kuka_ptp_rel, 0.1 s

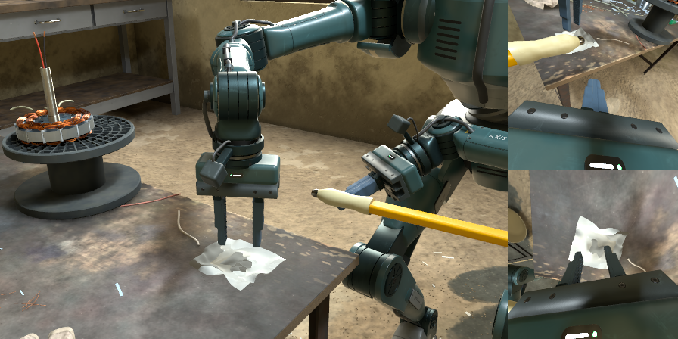R joints 79 31 -82 73 79 -90 11, 562 -198 55, 1 -2 -100, 50 -87 2, 39. L joints 65 9 -108 118 -7 -75 89, 360 -137 46, 69 -57 -44, -64 -77 -1, 0. Torso joints 125. Camera 1075 221 432, -74 -56 -38, -60 80 -2

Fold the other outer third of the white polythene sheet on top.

R: PTP_REL {A1 -0.35, A2 -0.37, A3 0.57, A4 -0.66, A5 -0.45, A6 -0.55, A7 8.13}
R: GRIP(30.3)
L: GRIP(0.5)
